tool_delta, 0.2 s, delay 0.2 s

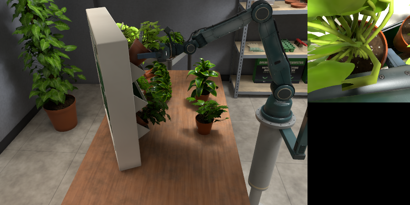R -83 384 1003, -99 0 -17, -17 14 98, 89. Camera 878, -3 53 85, 100 5 0

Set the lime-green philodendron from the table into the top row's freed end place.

R480499525501504500492
